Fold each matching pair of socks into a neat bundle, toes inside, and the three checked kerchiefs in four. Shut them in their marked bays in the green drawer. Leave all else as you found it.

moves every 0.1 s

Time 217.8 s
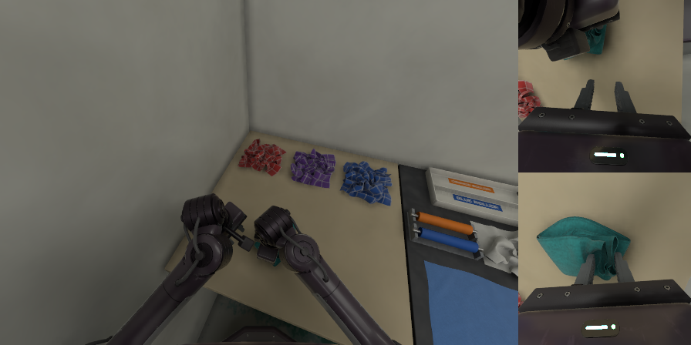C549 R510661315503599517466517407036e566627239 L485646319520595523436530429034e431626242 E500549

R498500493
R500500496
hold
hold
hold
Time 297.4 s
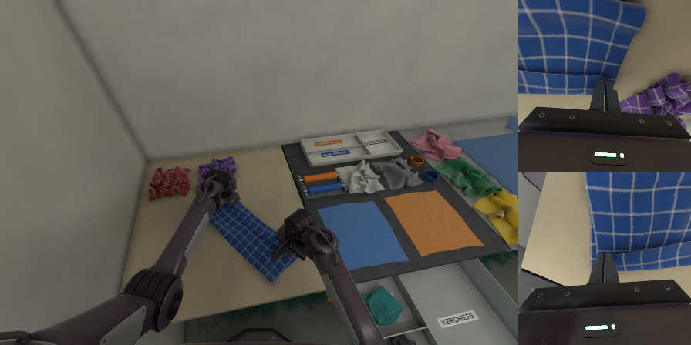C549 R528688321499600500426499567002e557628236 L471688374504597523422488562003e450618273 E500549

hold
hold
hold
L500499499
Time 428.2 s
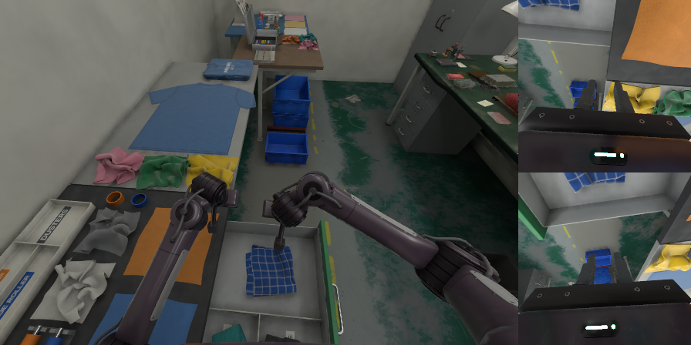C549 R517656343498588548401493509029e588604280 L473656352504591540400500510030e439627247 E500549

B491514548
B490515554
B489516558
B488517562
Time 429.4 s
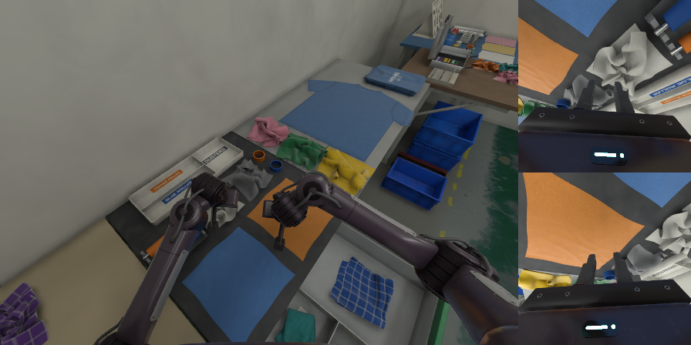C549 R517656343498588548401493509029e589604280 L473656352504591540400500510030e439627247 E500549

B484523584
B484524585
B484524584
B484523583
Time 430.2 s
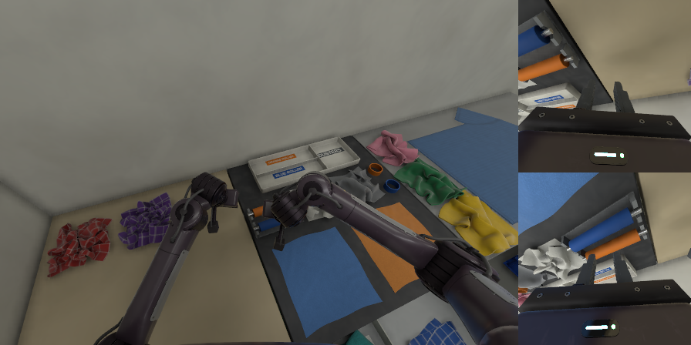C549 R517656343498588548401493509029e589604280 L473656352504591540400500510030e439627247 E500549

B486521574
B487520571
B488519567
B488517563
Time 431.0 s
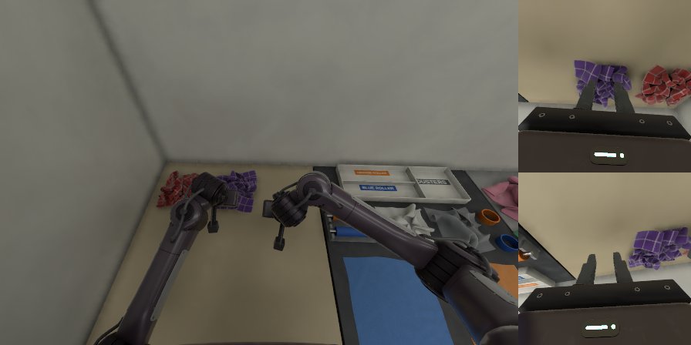C549 R517656344498588548401493509029e589604280 L473656352504591540400500510030e439627248 E500549

B492511540
B494509534
B495508528
B496506522
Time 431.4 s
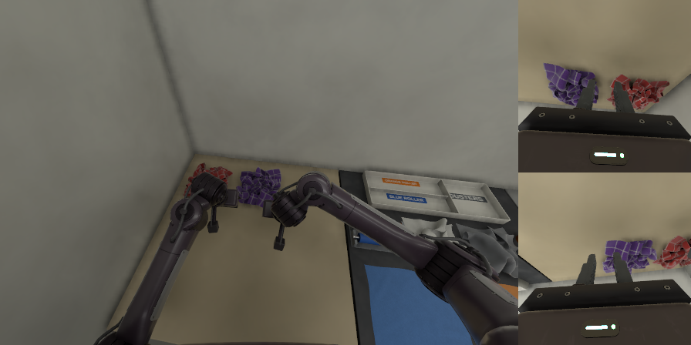C549 R517656344498588548401493509029e589604280 L473656352504591540400500510030e439627248 E500549

B497505516
L500499499 B499503510
B500501505
hold
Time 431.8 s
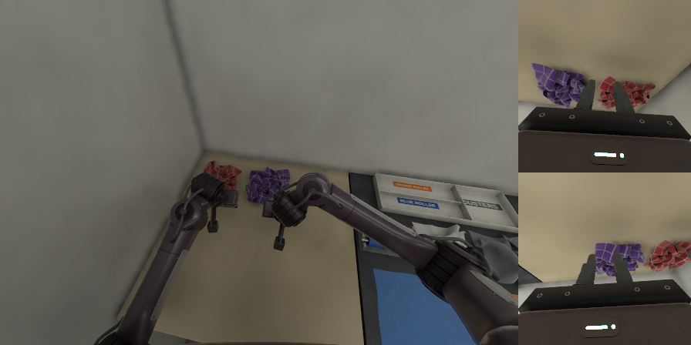C549 R517656344498588548401493509029e589604280 L473656352504591540400500510030e440627248 E500549

hold
hold
hold
hold
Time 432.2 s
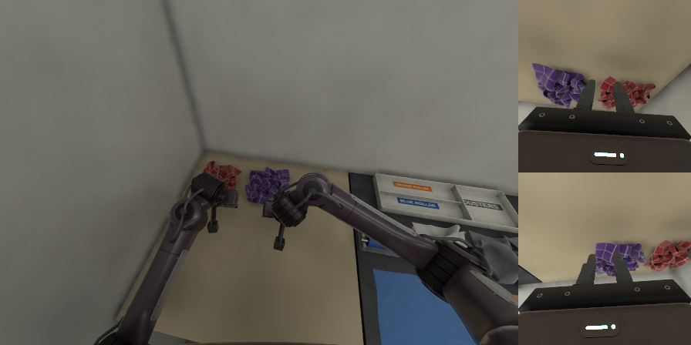C549 R517656344498588548401493509029e589604280 L473656352504591540400500510030e439627248 E500549

hold
hold
B503501500
B511502501
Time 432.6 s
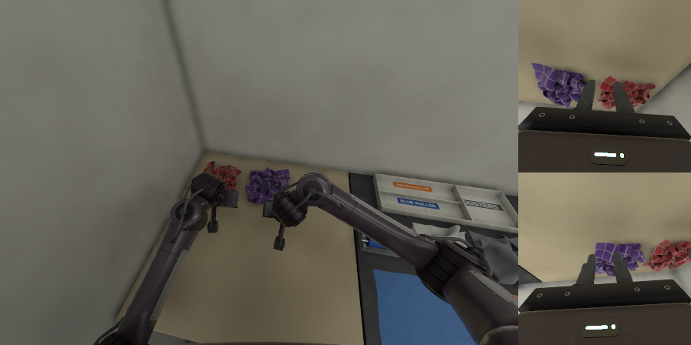C549 R517655344498587548401493509029e589604280 L473655352504591541400500510030e439627248 E500549

B523504502
B533506503
B537508503
B534507503
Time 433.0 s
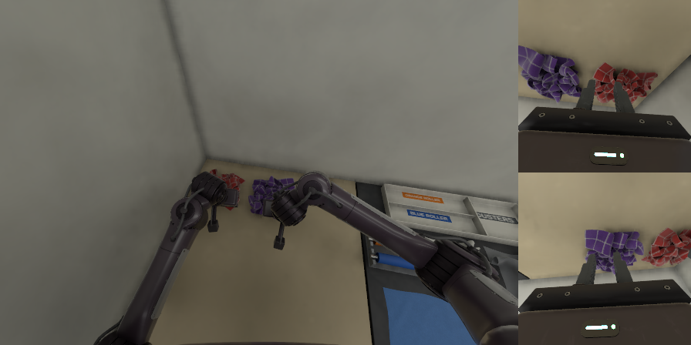C549 R517656344498588548401493509029e589603278 L473656352504592540400500510030e440627245 E500549

B526505502
B514503501
hold
hold
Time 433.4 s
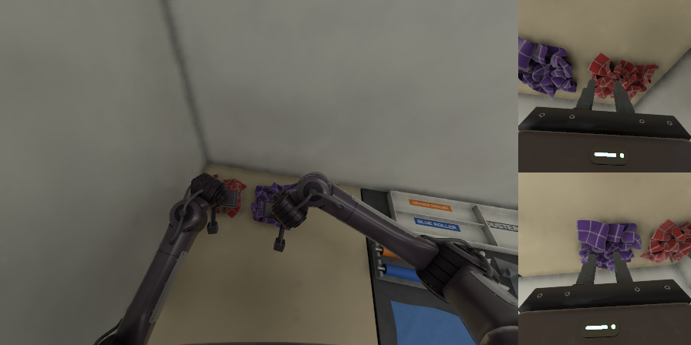C549 R517655343498587548401493509029e589604279 L473655351504591540400500510030e439627246 E500549

hold
hold
hold
hold
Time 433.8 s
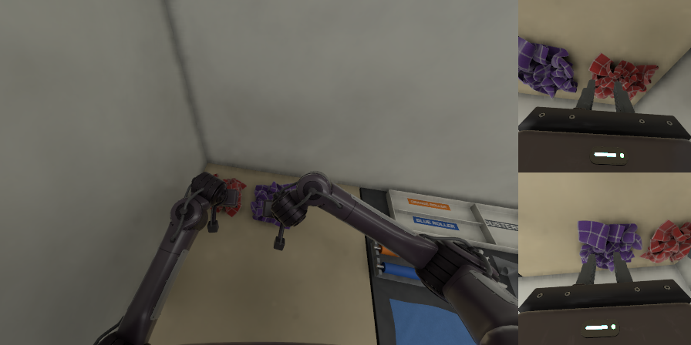C549 R517656344498588548401493509029e589604280 L473656352504591540400500510030e439627247 E500549

hold
hold
hold
R501500501 L501500501
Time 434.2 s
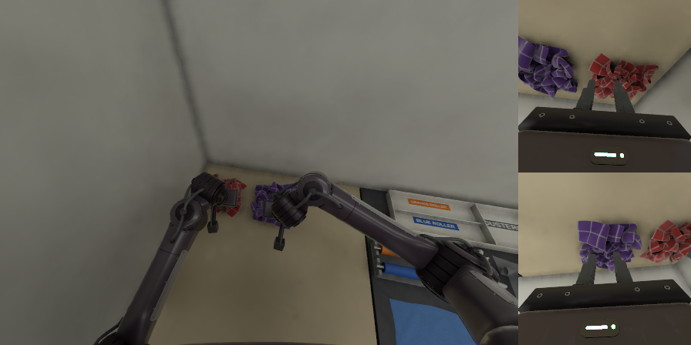C549 R517656344498588548401493509029e589604280 L473656352504591540400500510030e439627248 E500549

R506502512499501499500 L506502509500501500500
R511505524499502499500 L512504516500502500500
R514506529499502499500 L515505520501502500500
R515506529499502499500 L515505520501502500500
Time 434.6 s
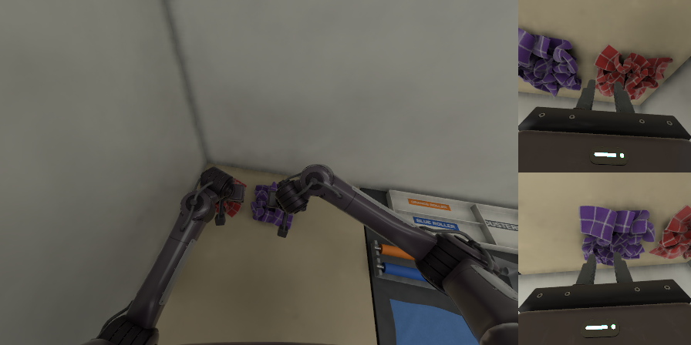C549 R522658354501588547401495512029e589602282 L478658359505591541401500512030e441626254 E500549

R514505528498502499500 L514505519501502500500
R514505528498502498500 L515505519501503500500
R514505528499503498500 L514505519
R514505528499503499500e493490513 L514504520501502499500
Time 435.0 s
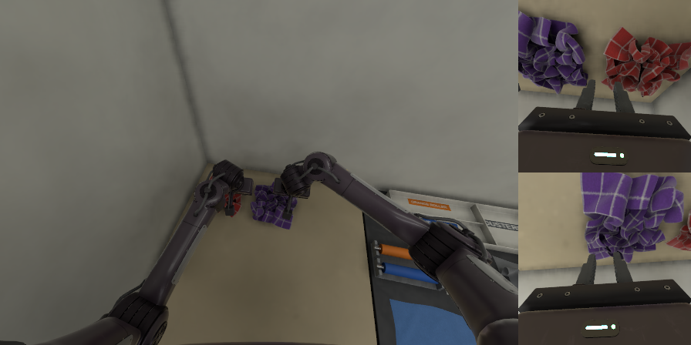C549 R529661367505590544401497516029e586599287 L485661368506591541401499515030e444623263 E500549

R514505528499502499500e492489514 L514505520501503499500
R514505528499502499500e489490513 L514505519
R514505528499502499500 L514504519501502500500
R513505526499502498500 L513504518501502500500
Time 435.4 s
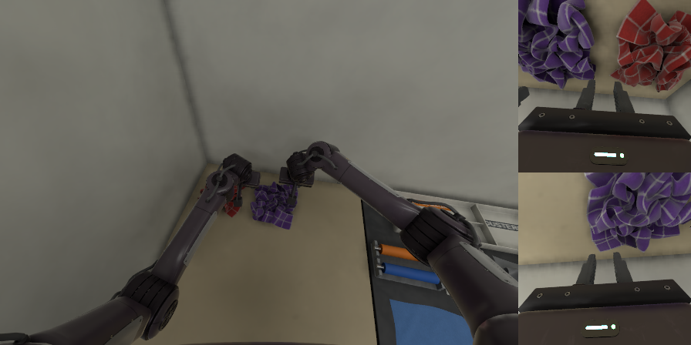C549 R535664380508591542402499519029e582594292 L491663377508591542402500519030e448619271 E500549

R507502515 L508503510
R502499503
L499498498
hold
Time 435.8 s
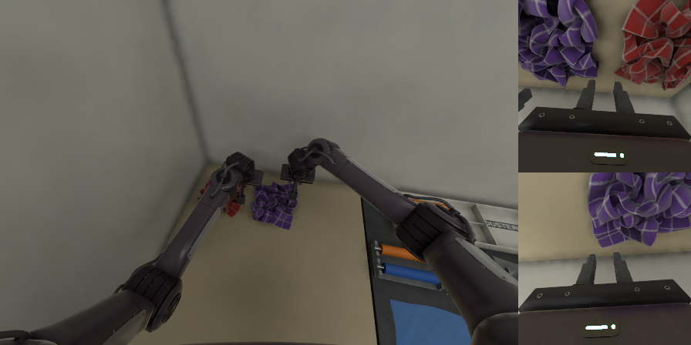C549 R536664382509591541402500520029e580593294 L492663379508590542402500519030e449617274 E500549

hold
hold
L499500500
hold
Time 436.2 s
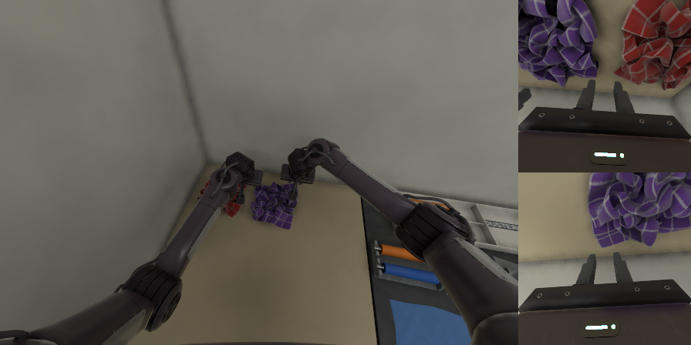C549 R536664382509591541402500520029e580593293 L492664379508590542402500519030e449617274 E500549

L499499499
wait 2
R507504505500496500500 L507506508500499500500
R514508510500492500500 L515512516500498500500
R517510512500491500500 L518514520500497500500
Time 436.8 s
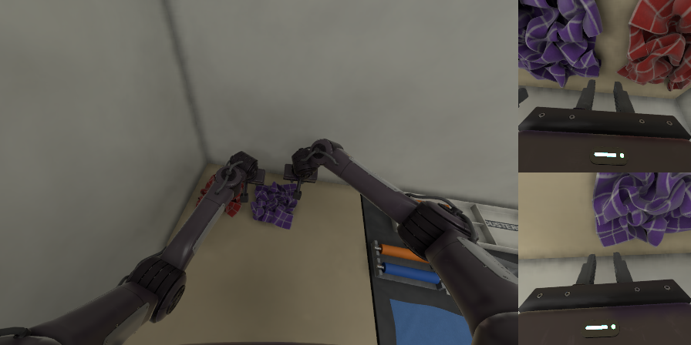C549 R540666385506591542401500514029e581592294 L496667383507591542402500518030e452614278 E500549

R515509511500492500500 L517513518500497500500
R509504506500495500500 L510507510500498500500
hold
R499498498
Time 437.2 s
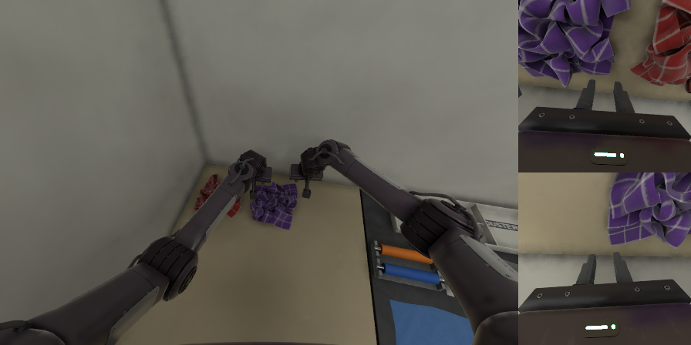C549 R543669388503591542400500506029e581591294 L500671388506591542401500515030e457608283 E500549

R499498498
hold
hold
L500498499
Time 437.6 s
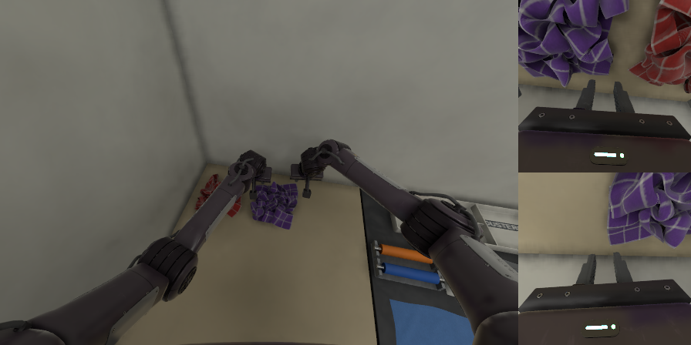C549 R544669388503591542400500506029e582591294 L500671388506591542401500515030e457608284 E500549

hold
hold
hold
hold
L499504499
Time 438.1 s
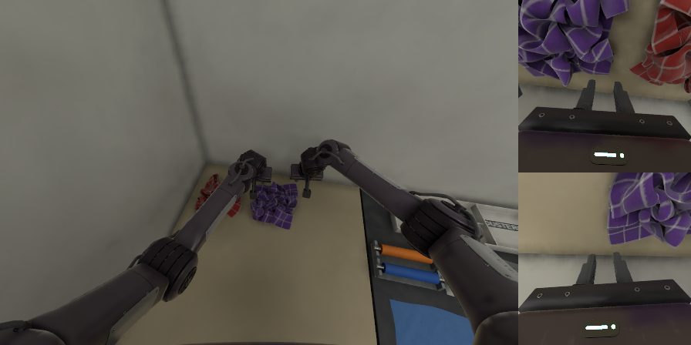C549 R544669388503591542400500506029e582591294 L500670388506591542401500515030e457609284 E500549

L499508500
L499510500
L499510500
L500510499
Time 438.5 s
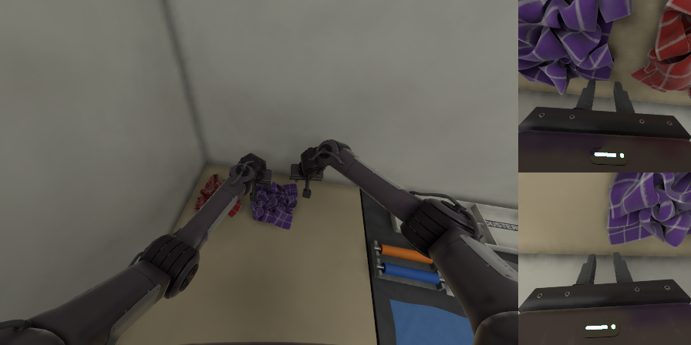C549 R544669388503591542400500506029e582591294 L500675389506591542401500515030e458607285 E500549

L500510499
L499511500
L499510499
L499506498
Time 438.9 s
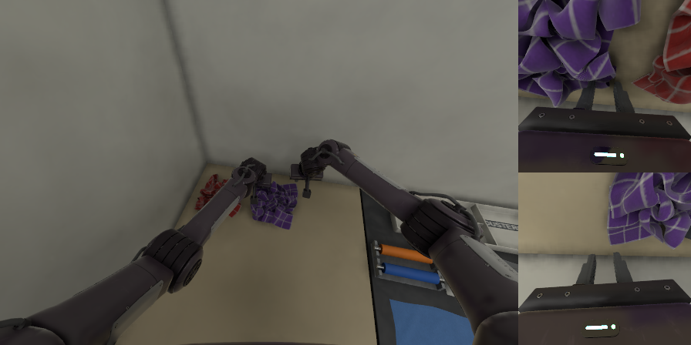C549 R544669388503591542400500506029e582591294 L500680389506591542401500515030e460605287 E500549

hold
hold
hold
L498498499
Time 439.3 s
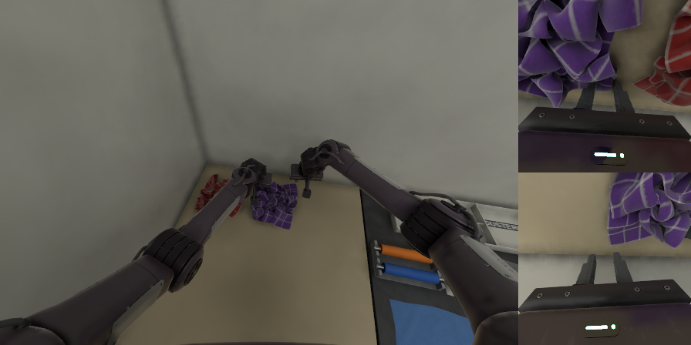C549 R544669388503591542400500506029e582591294 L501680389506591542401500515030e460605287 E500549

L498495501
L498494503
L499497503
L499501502
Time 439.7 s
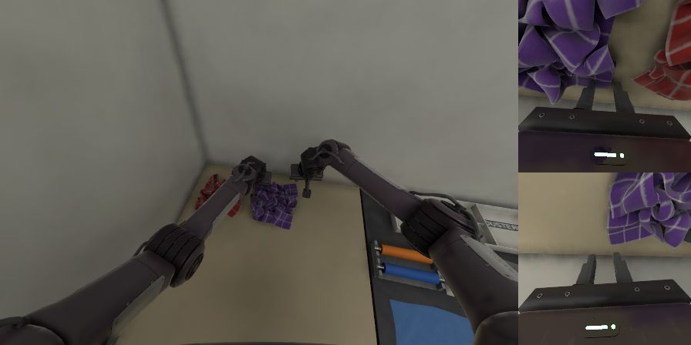C549 R544669388503591542400500506029e582591294 L500680391506591542401500515030e461603288 E500549

L500503500
hold
hold
hold
L498500498500500500497
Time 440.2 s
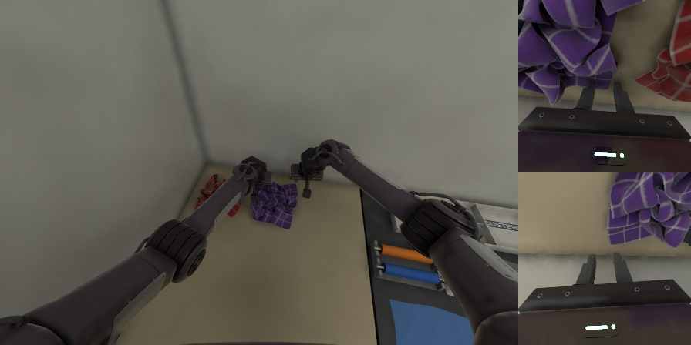C549 R544669388503591542400500506029e582591294 L501680392506591542401500515030e462601290 E500549

hold
hold
hold
L497500497500499500497
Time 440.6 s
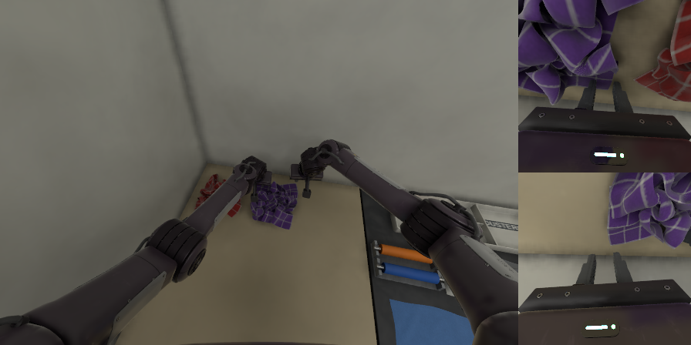C549 R544669388503591542400500506029e582591294 L501680392506591542401500515024e462601290 E500549

hold
L497500497500500500497
hold
L497500497500500500497
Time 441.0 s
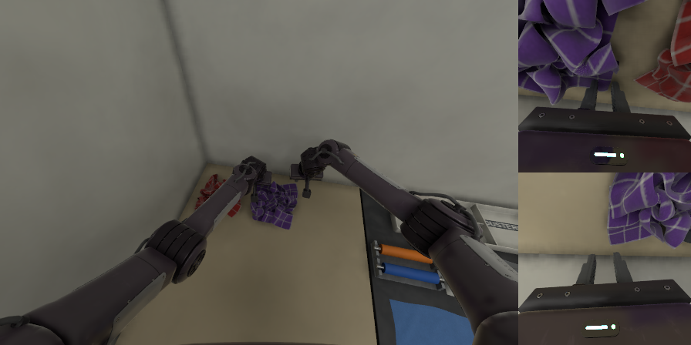C549 R544669388503591542400500506029e582591294 L501680392507591542401500515019e462602290 E500549

hold
L498500498500500500497
hold
L498500497500500501497
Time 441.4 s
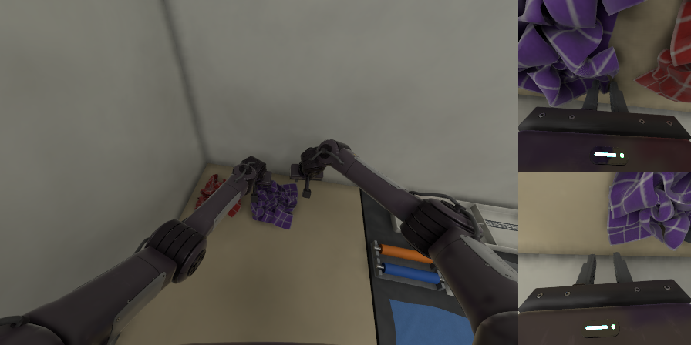C549 R544669388503591542400500506029e582591294 L501680392507590542401500515015e462601290 E500549

hold
L498500497500500500497
hold
L498500497500500500497
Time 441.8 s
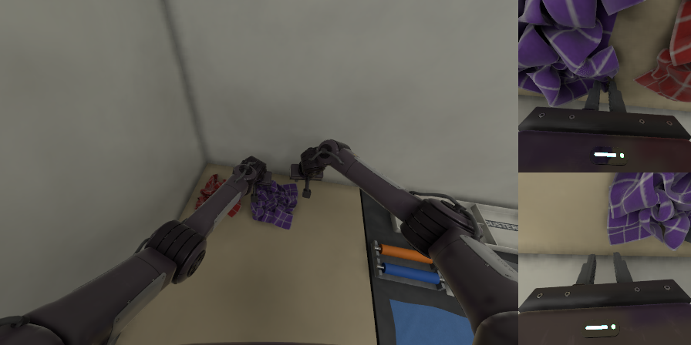C549 R544669388503591542400500506029e582591294 L501680392506590542401500515012e462602289 E500549

hold
L498501497499500500497
hold
hold
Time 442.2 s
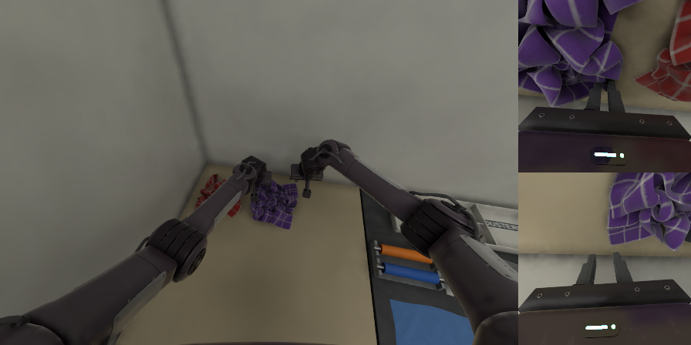C549 R544669388503591542400500506029e582591294 L501680392506591542401500515011e462601290 E500549

hold
L498500497500500500497
L498499497
L498500497500500500497
hold
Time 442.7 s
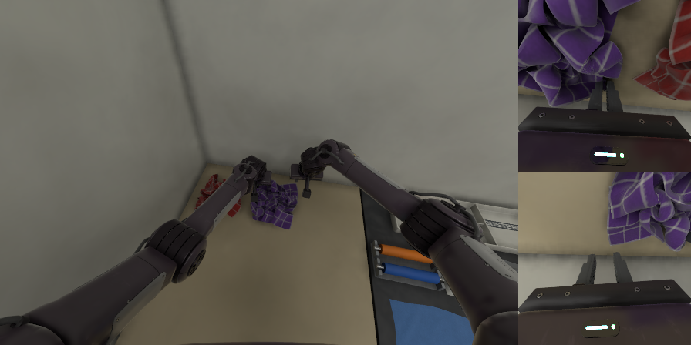C549 R544669388503591542400500506029e582591294 L501680392506591542401500515006e462602290 E500549

hold
L498501498
L497497498500500500497
L495493497500500500504
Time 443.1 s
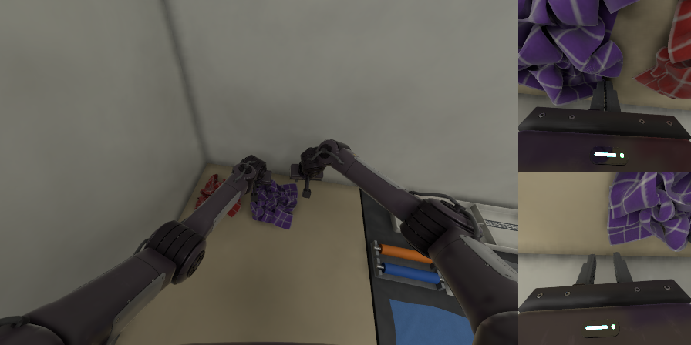C549 R544669388503591542400500506029e581591294 L500679392506591542401500515002e461602289 E500549

L494491497500500500504
R498499498 L495488496
R494503500500497500500 L492487496
R490507503500494500500 L488488495
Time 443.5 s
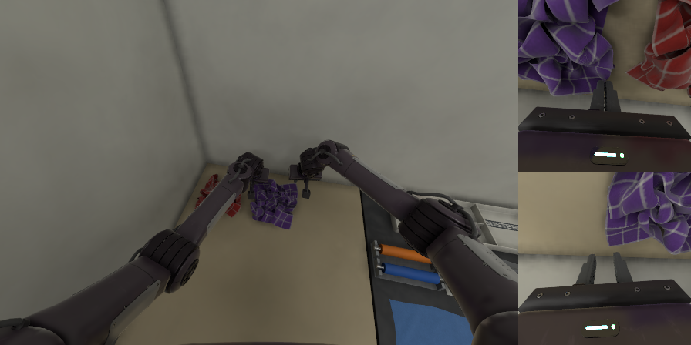C549 R542670389502591542400500503029e581591294 L497674391506591542401500515002e458606287 E500549

R488508504501493500500 L487488496
R488508504501494500500 L487489496
R494505502500496500500 L492492497
hold
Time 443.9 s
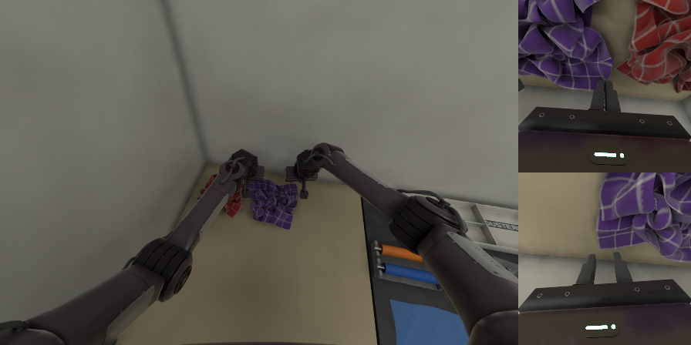C549 R539674390498591542400500495029e577591296 L494671390506591542401500515002e454609284 E500549

R500499498
hold
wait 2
R499498498
hold
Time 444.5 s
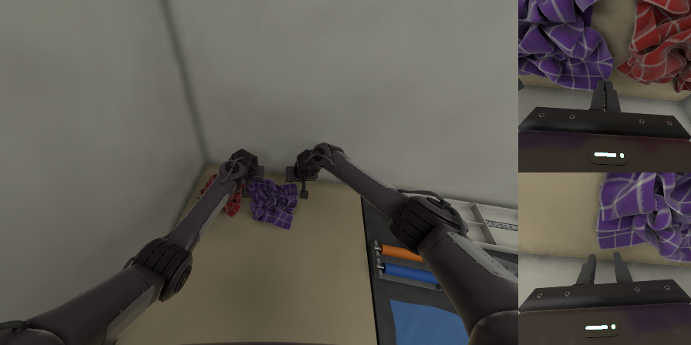C549 R539673390498591542400500495029e577591296 L494671390506591542401500515002e454609284 E500549

hold
hold
R499503499
R499507501
R499509501
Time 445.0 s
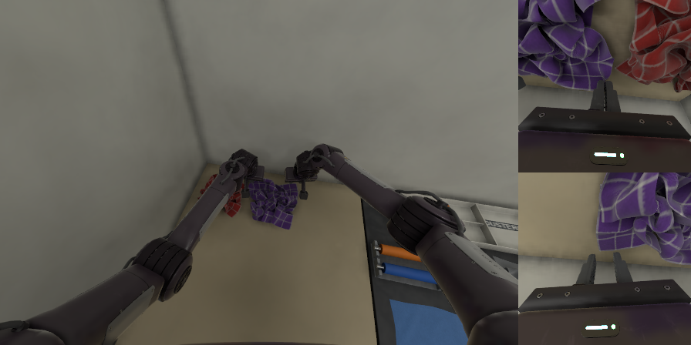C549 R539675391498591542400500495029e575591296 L494671390506591542401500515002e454609284 E500549

R499509501
R500510499
R500509498
R500505498
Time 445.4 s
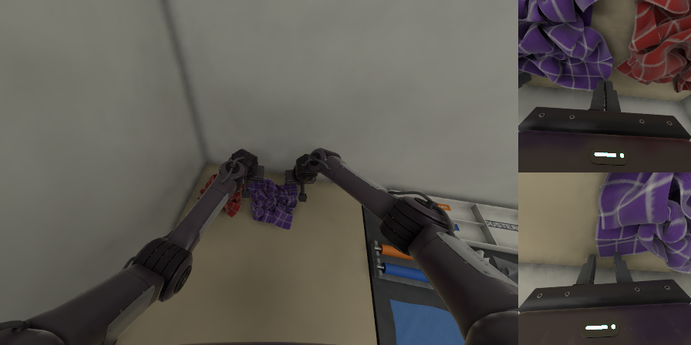C549 R539680391498591542400500495029e573592296 L494671390506591542401500515002e454609284 E500549

hold
hold
hold
R500500498500500500497
hold
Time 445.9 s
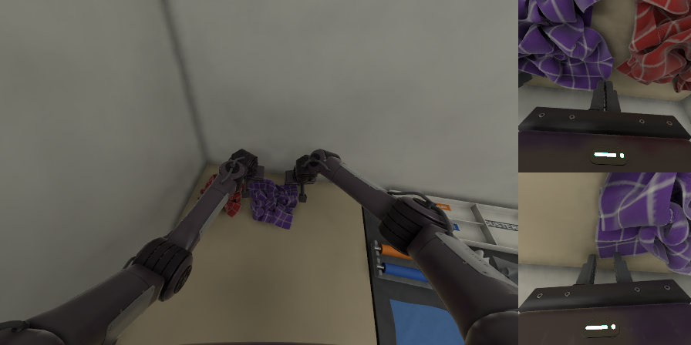C549 R539680392498591542400500495029e572592296 L494671390506591542401500515002e454609284 E500549

hold
hold
R500500498500500500497
hold
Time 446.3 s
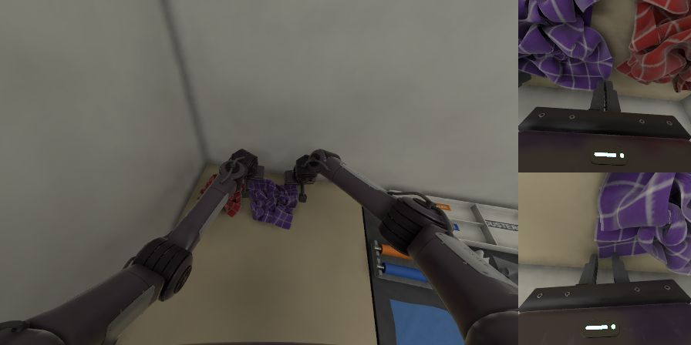C549 R538680392498591542400500495023e572592296 L494671390506591542401500515002e454609284 E500549

R501500498500500500497
hold
R501500498500501499497
hold
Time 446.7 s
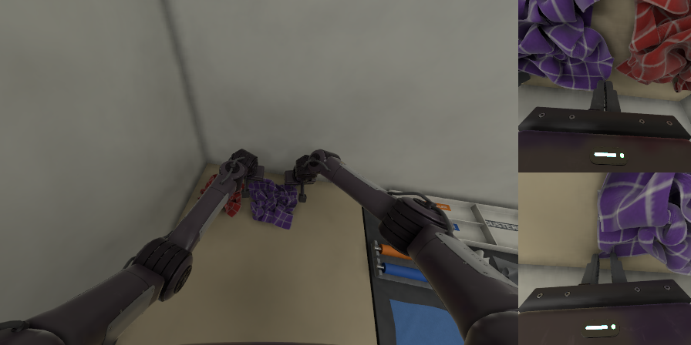C549 R538680392498591542400500496017e572592296 L494671390506591542401500515002e454609284 E500549

R501500498500500500497
hold
R500500498500500500497
hold
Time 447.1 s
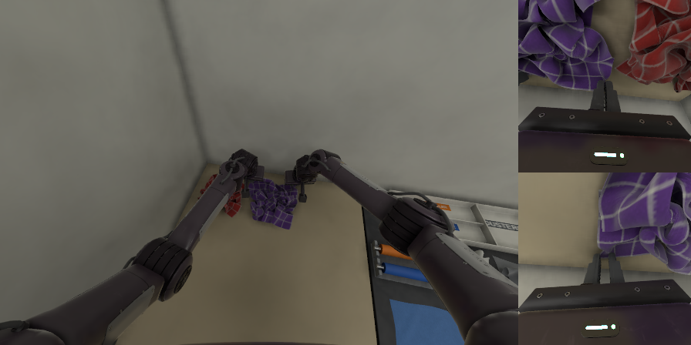C549 R539680392498590543400500496013e573593296 L494671390506591542401500515002e454609284 E500549

R500500498500500500497
hold
R499500498500500500497
hold
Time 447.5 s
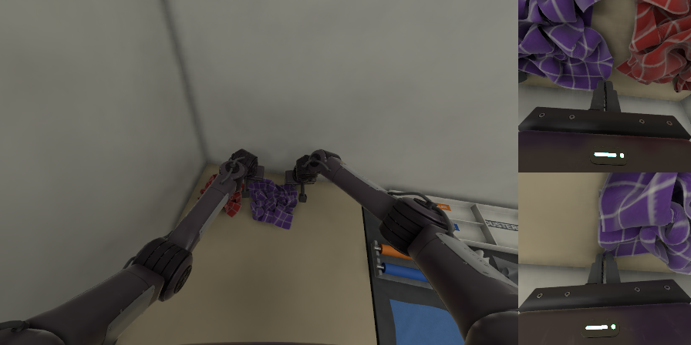C549 R539680392498590543400500496004e573593296 L494671390506591542401500515002e454609284 E500549

R499500498500500500497
hold
R500500498
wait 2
R500495498
R500491498
